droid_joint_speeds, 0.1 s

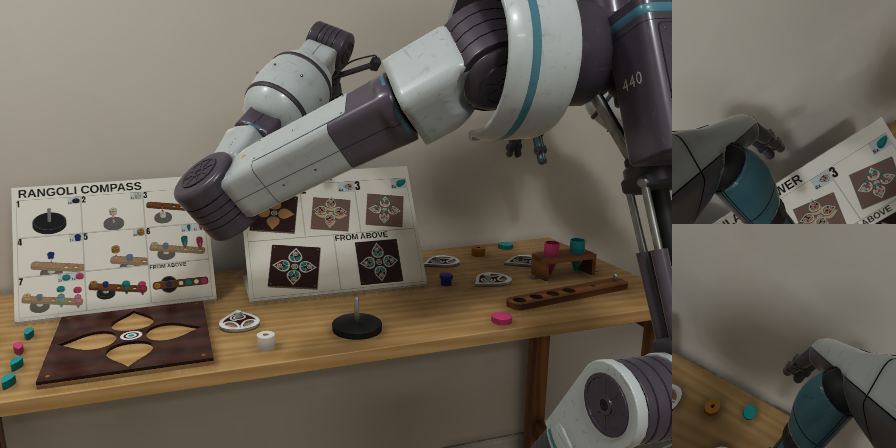R joints 67 43 -33 121 40 -98 45, 694 -212 279, 0 0 -100, 100 0 0, 119, tips 21 -14 152, 34 130 154, 9 130 155. L joints 60 53 -18 125 50 -98 38, 651 317 331, 0 0 -100, -100 0 0, 119, tips 22 14 152, 34 -129 154, 9 -130 154. Torso joints 477. Base. Camera -773 613 514, 95 -20 -25, -21 -98 -2

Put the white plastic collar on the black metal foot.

[0.01, -0.01, -0.01, 0.01, -0.01, -0.02, 0.01, 0.00, 0.000, 0.000, 0.000, 0.000, 0.000, 0.000, 0.000, 0.000, 0.000, -0.02, 0.02, 0.02, 0.00, 0.01, 0.02, -0.01, 0.00, 0.000, 0.000, 0.000, 0.000, 0.000, 0.000, 0.000, 0.000, 0.000, 0.000, -0.132, 0.074, 0.00]
